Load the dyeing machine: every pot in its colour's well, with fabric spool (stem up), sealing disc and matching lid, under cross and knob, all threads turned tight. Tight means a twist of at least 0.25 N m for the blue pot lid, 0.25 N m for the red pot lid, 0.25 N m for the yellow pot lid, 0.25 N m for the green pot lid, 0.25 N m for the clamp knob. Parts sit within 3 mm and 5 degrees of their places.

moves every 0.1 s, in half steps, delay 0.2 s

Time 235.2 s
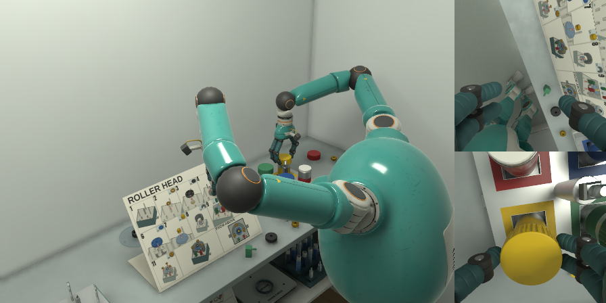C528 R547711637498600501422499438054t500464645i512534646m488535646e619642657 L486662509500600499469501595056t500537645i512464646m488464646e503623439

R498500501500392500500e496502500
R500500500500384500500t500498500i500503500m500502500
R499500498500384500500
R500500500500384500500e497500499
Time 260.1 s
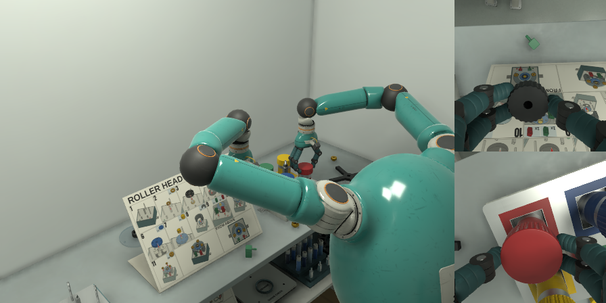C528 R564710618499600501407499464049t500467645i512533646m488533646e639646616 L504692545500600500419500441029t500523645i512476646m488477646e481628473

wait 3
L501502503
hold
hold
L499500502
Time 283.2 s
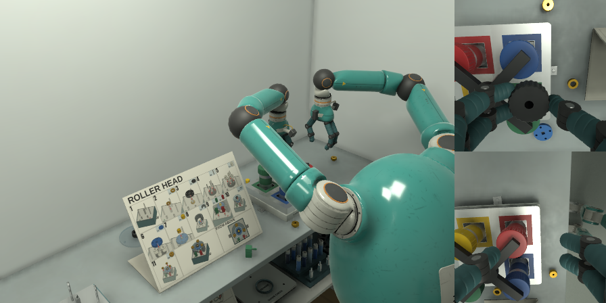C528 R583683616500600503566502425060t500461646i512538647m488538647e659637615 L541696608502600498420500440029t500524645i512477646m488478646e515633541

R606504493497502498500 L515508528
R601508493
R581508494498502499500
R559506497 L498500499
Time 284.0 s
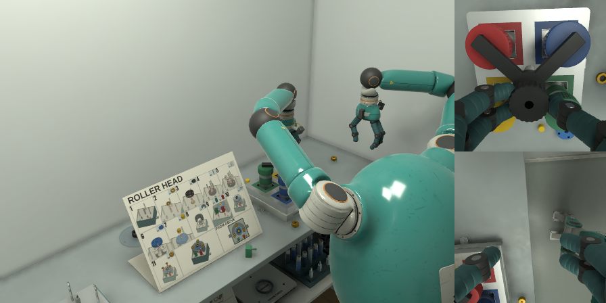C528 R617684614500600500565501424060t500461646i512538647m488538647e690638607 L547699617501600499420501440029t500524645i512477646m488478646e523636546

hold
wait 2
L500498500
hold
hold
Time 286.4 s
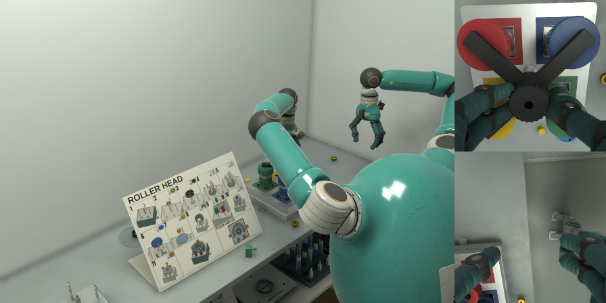C528 R617684614500600500564500424060t500461646i512538647m488538647e690637607 L547703618500600501412500453029t500524645i512477646m488478646e522639547

L499504502500614500500
L499504502499614502500
L501504503499614502500
L501504503500614500500
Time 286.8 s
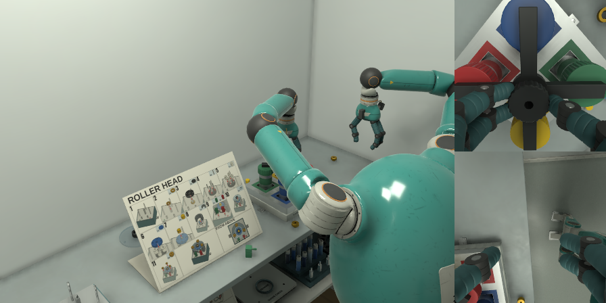C528 R617684614500600500565500424060t500461646i512538647m488538647e690637606 L547703618500600501406500534029t500524645i512477646m488478646e521642547

L501504503500616500500
L502504501502614501500
L502504501502614501500
L502504501500614500500
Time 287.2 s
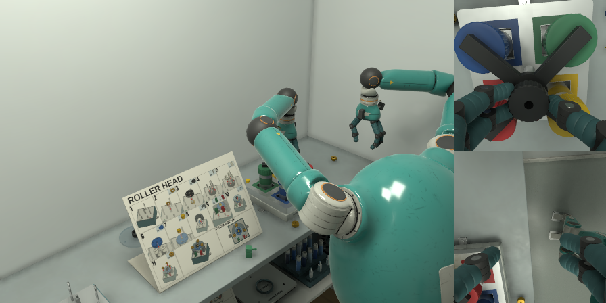C528 R617684614500600500565500424060t500461646i512538647m488538647e690637606 L548704618500600500463500593029t500524645i512477646m488478646e521644548

L502504501500614500500
L502504501500614500500e500504500
L501504498500616500500
L501504498502616501500
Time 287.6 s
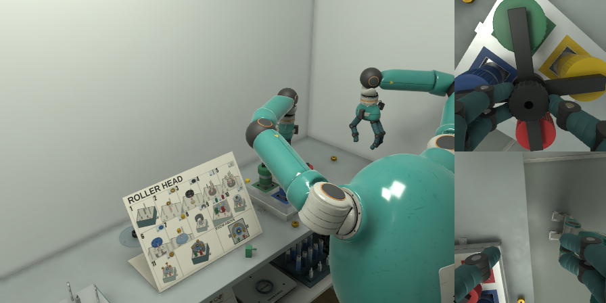C528 R617684614500600500565500424060t500461646i512538647m488538647e690637606 L548704618500600500544500590029t500524645i512477646m488478646e520646548

L501504498500614500500
L501504498500614500500
L501504498500614500500
L498504499500614500500
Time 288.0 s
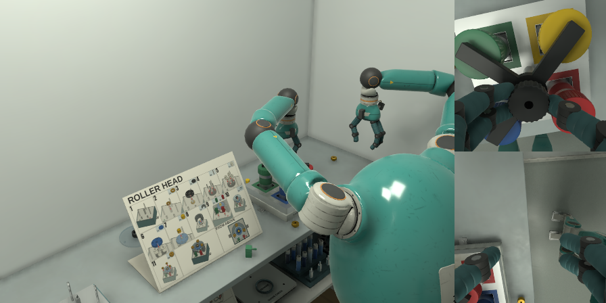C528 R617684614500600500564500424060t500461646i512538647m488538647e690637606 L548704618500600500596500526029t500524645i512477646m488478646e520647548

L498504499499616502500
L498504499499616502500
L498504499500614500500
L498504499500614500500
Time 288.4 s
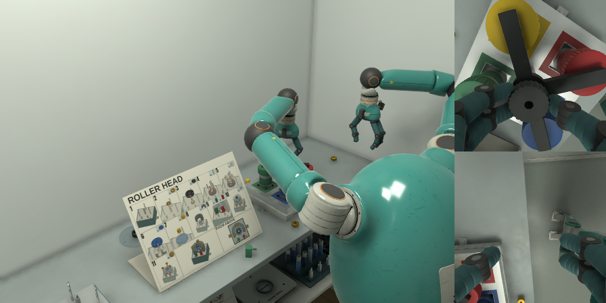C528 R617684614500600500564500424060t500461646i512538647m488538647e690637606 L548704617500600500583500445029t500524645i512477646m488478646e519648548

L498504499500612500500
L498504499499606502500
L498504499499590502500
L498504499500556500500
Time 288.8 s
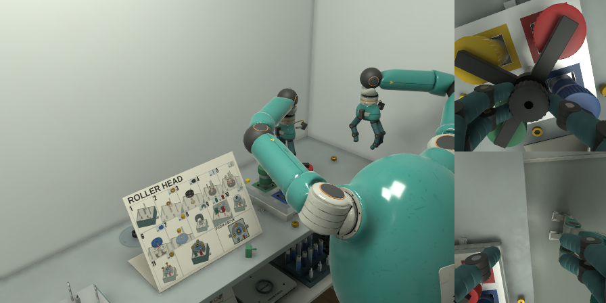C528 R617684614500600500565500424060t500461646i512538647m488538647e690637606 L548704617500600501516501401029t500524645i512477646m488478646e519650548

hold
hold
hold
Lt500491498i500508498m500506499
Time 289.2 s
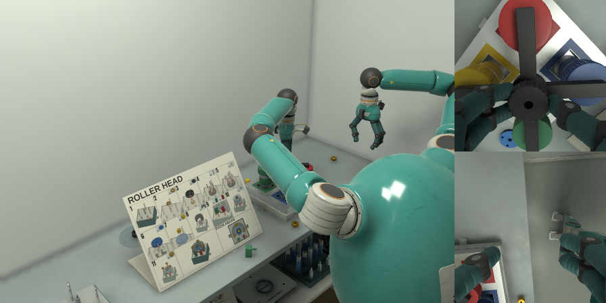C528 R617684614500600500564500424060t500461646i512538647m488538647e690637606 L547704617500600501483501401030t500524645i512476646m488477646e518650548

Lt500499500i500501500m500501500
Lt500502500i500499500m500499500
L500504500497496501500t500503500i500498500m500497500
L500504500497468501500t500504500i500497500m500496500
L500502500500436500500t500506500i500494500m500493500
L500498500503412499500
L500498500500396500500t500504500
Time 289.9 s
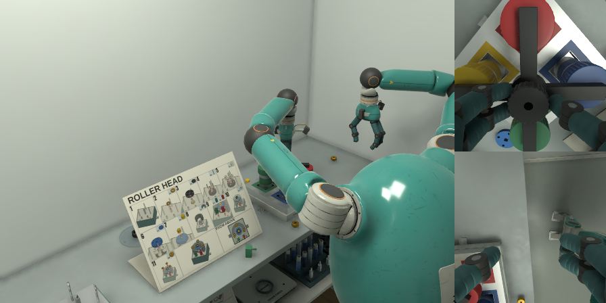C528 R617684614500600500565500424060t500461646i512538647m488538647e690637606 L548704617500600500500500400037t500528645i512473646m488474647e519650548

L502500501500390500500
L503500502500390500500
L502500501501388498500
L502500501501388498500e502488497
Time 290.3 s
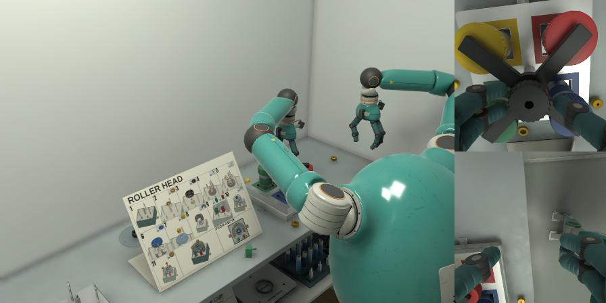C528 R617684614500600500565500424060t500461646i512538647m488538647e690637606 L548704617500600500569500428046t500532645i512469646m488469647e519649548

L500500500500388500500
L501498503500388500500
L499502502500388500500
L499500502500388500500
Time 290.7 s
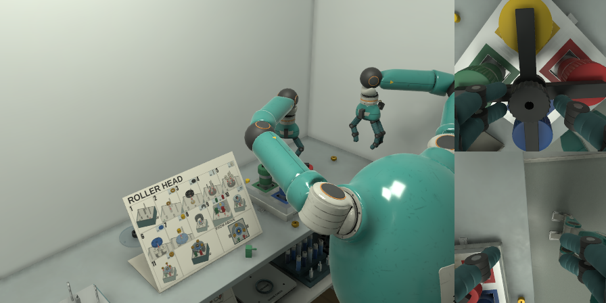C528 R617684614500600500564500424060t500461646i512538647m488538647e690637606 L548704618500600500600500503046t500532645i512469646m488469647e520647548

L499498502501388498500
L500500500501390498500
L498500499500388500500
L500500500500388500500
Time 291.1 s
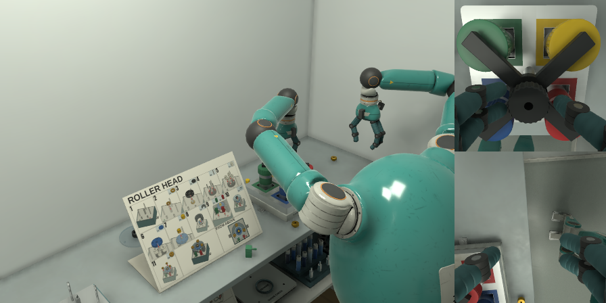C528 R617684614500600500565500424060t500461646i512538647m488538647e690637606 L548704618500600501564499577046t500532645i512469646m488469647e520646548

L499500502500388500500
L497500501500388500500
L498500499499388497500
L498500499499390497500
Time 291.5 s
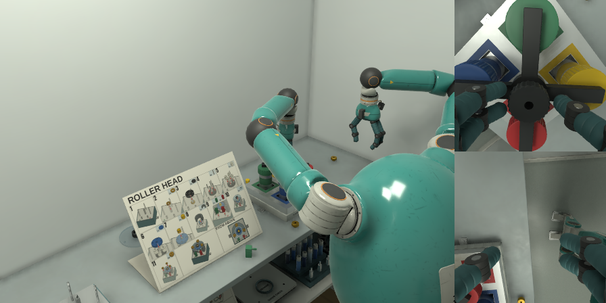C528 R617684614500600500565500424060t500461646i512538647m488538647e690637606 L547704618499600501486499599046t500532645i512469646m488469647e521644548

L500500500500390500500
L501500498500388500500
L501500498500388500500e506484499
L498500499500390500500
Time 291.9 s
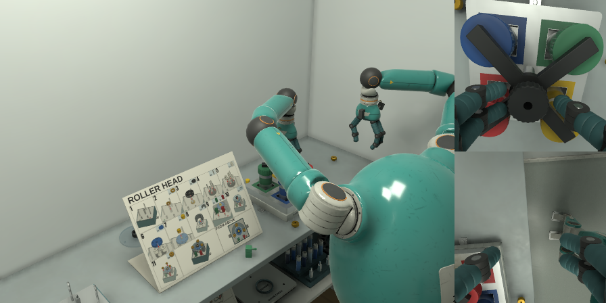C528 R617684614500600500564500424060t500461646i512538647m488538647e690637606 L547704618500600500417500556046t500532645i512469646m488469647e521642547

L500500500500398500500
L501500498498412499500t500496500i500504500m500504500
L500500500500448500500t500489500i500511500m500511500
Lt500494499i500505499m500505499
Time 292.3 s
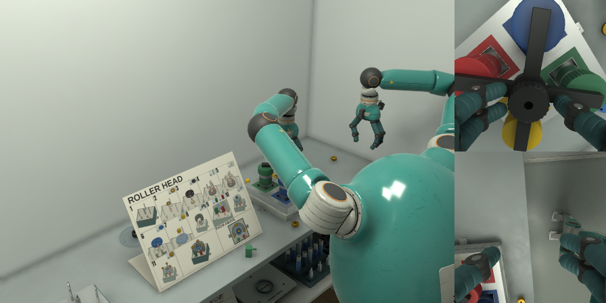C528 R617684614500600500564500424060t500461646i512538647m488538647e690637606 L547704618499600500402499481046t500532645i512469646m488469647e522639547

L500500500501498498500t500498500i500502500m500502500
L500500500501504498500t500496499i500503499m500503499
L500500500500532500500t500486496i500511498m500511497
L500500500499566502500t500477492i500518495m500518495
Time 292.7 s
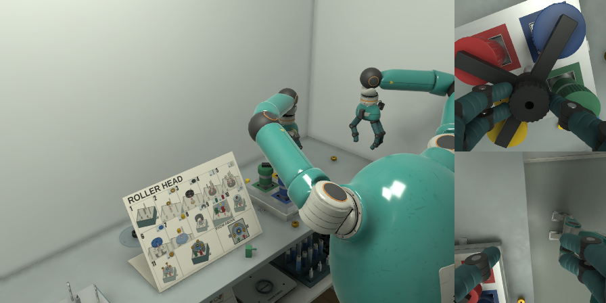C528 R617684614500600500565500424060t500461646i512538647m488538647e690637606 L547704618500600501406500466035t500526645i512474646m488474646e522639547

L500500500500590500500t500475490i500519494m500520493
L500500500500604500500m500520494
L499500502500612500500t500477491i500517495m500519494
L502500501499614502500t500478491i500516495m500518494
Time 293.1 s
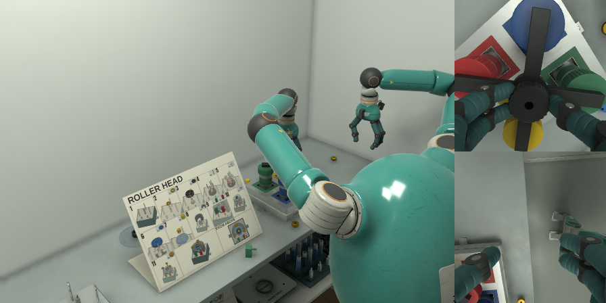C528 R617684614500600500565500424060t500461646i512538647m488538647e690637606 L547704618500600500402500518029t500523645i512477646m488476646e521641547

L502500501501614503500t500479491
L502500501500614500500t500480492i500515495m500517495
L500500500500614500500
L500500500500614500500t500481493i500514496
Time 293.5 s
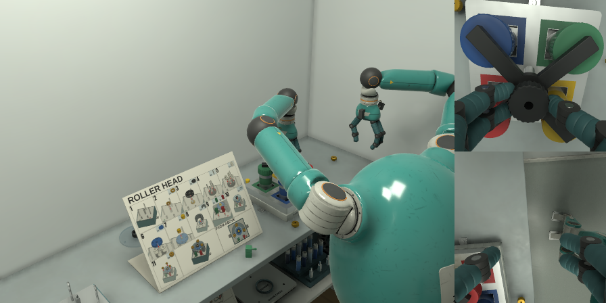C528 R617684614500600500565500424060t500461646i512538647m488538647e690637606 L547704618500600500449500586029t500523645i512477646m488476646e521644548

L500500500500614500500m500516495
L500500500502614501500
L500500500502612501500
L500500500500614500500
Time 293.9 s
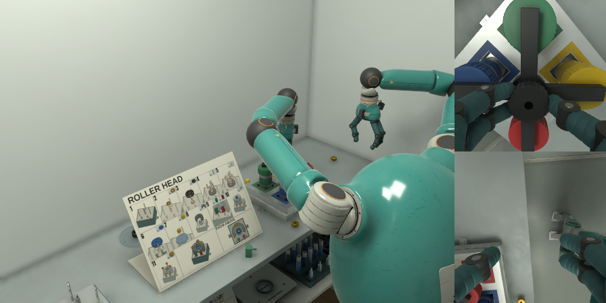C528 R617684614500600500564500424060t500461646i512538647m488538647e690637606 L548704618500600500531500595029t500523645i512477646m488476646e520646548

L500500500500614500500
L500500500500612500500
L498500499500612500500
L498500499502614501500
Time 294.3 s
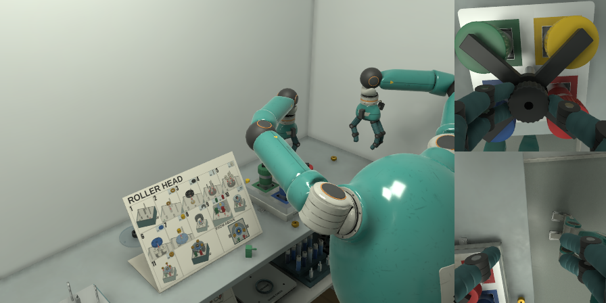C528 R617684614500600500564500424060t500461646i512538647m488538647e690637606 L548704618500600500592500539029t500523645i512477646m488476646e520647548

L498500499502614501500
L498500499500614500500
L498500499499614502500
L498500499499612502500
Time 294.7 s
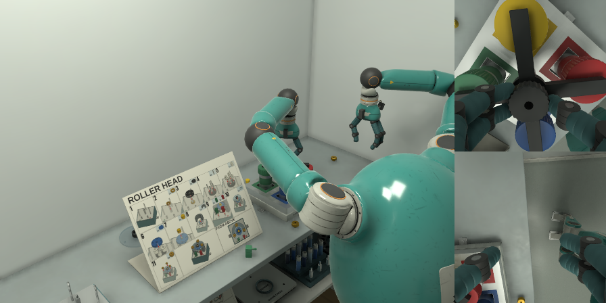C528 R617684614500600500565500424060t500461646i512538647m488538647e690637606 L548704618500600501590500457030t500523645i512477646m488476646e519649548

L497500501500612500500
L497500501500612500500t500482493i500513496
L497500501500604500500
L497500501500590500500
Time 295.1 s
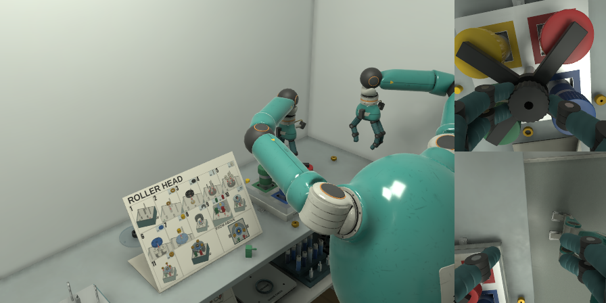C528 R617684614500600500565500424060t500461646i512538647m488538647e690637606 L548704617500600500528500404030t500523645i512477646m488476646e519650548

L499500502500554500500
hold
L500500500500502500500
hold
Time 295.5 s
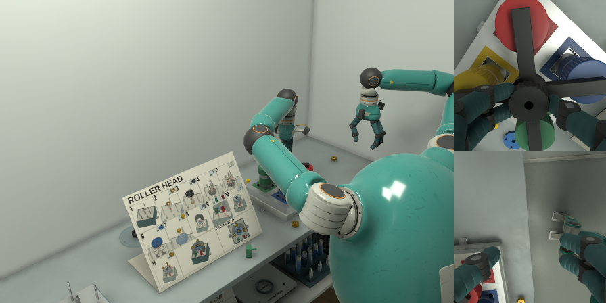C528 R617684614500600500565500424060t500461646i512538647m488538647e690637606 L548704617500600500475500403030t500523645i512477646m488476646e519650548

hold
Lt500486495i500510497m500512497
Lt500495499i500504499m500504499
Lt500501500i500499500m500499500
L500500500500496500500t500502500i500498500m500498500
L500500500500468500500t500503500i500497500m500497500
L500500500500434500500t500504500i500496500m500496500
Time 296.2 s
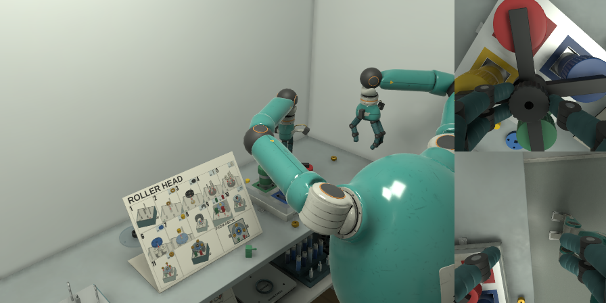C528 R617684614500600500564500424060t500461646i512538647m488538647e690637606 L548704617500600500476500403033t500525645i512476646m488475646e519650548

L500500500500408500500t500507500i500493500m500494500
L502500501500394500500t500505500m500496500
L502500501500388500500i500497500e503488499
L502500501501386498500t500501500i500499500
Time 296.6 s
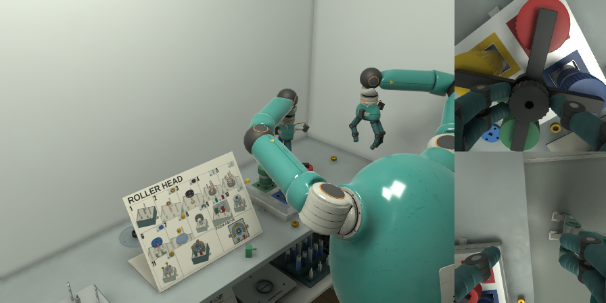C528 R617684614500600500565500424060t500461646i512538647m488538647e690637606 L548704617500600500528500404043t500530645i512471646m488470647e519650548

L502500501501386498500
L500500500500388500500
L500500500500388500500
L501500503501386498500
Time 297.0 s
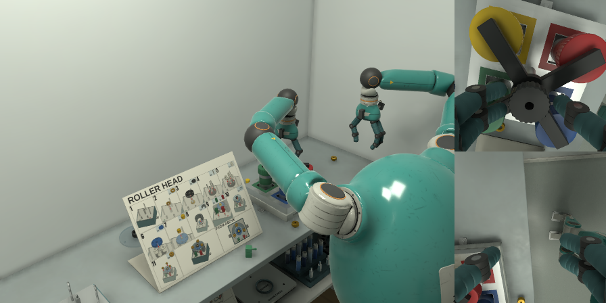C528 R617684614500600500565500424060t500461646i512538647m488538647e690637606 L548704618500600500591500458046t500532645i512469646m488469647e520648548

L501500503501386498500
L499500502500386500500
L500500500500388500500
L500500500500388500500
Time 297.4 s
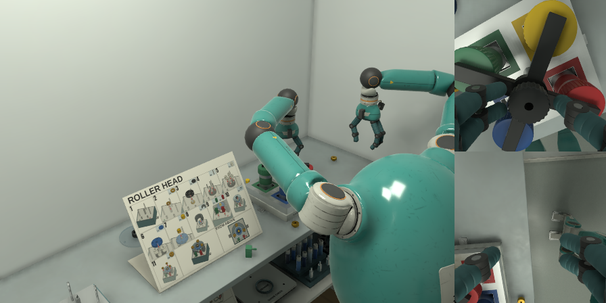C528 R617684614500600500565500424060t500461646i512538647m488538647e690637606 L548704618500600501591500541046t500532645i512469646m488469647e520647548

L498500499498386499500
L499500502501386498500
L499500502501386498500
L498500499500386500500
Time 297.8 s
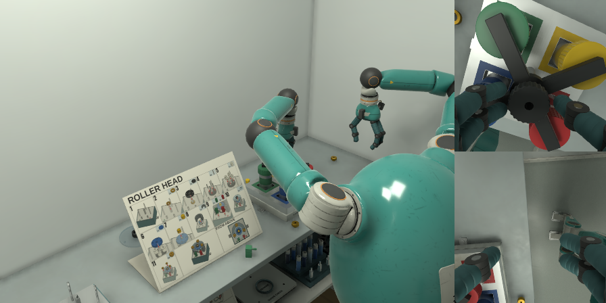C528 R617684614500600500564500424060t500461646i512538647m488538647e690637606 L548704618500600500530500596046t500532645i512469646m488469647e520645548

L498500499500388500500
L500498500500388500500e506484499
L500500500498386499500
L501500498500386500500
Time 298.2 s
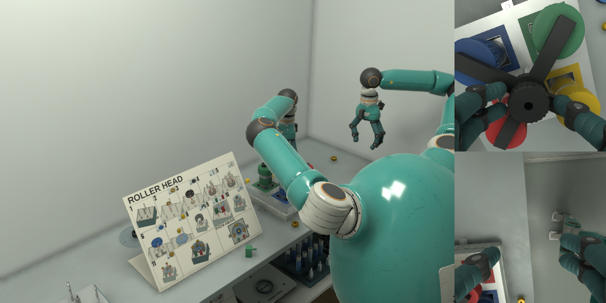C528 R617684614500600500565500424060t500461646i512538647m488538647e690637606 L547704618500600501448499585046t500532645i512469646m488469647e521643547

L499500497500386500500
L498500499501388498500
L500500500501396498500
L501500498500412500500t500496500i500504500m500504500
